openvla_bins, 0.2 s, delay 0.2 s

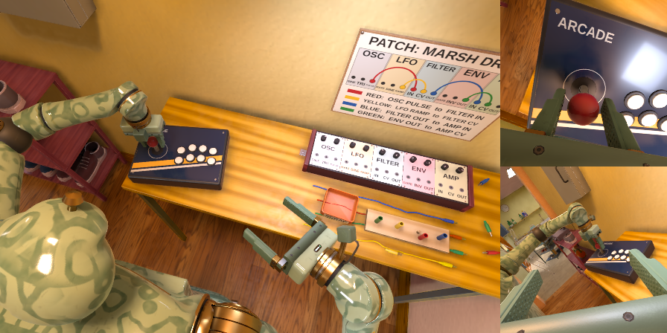R 40 104 587, -71 -55 43, 69 -43 58, 110. L -307 -75 939, 1 46 89, 100 3 -3, 46. Base. Camera 897, -2 -46 -89

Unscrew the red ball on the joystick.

128 128 128 128 128 128 255 128 128 128 130 166 202 107 128 128 128
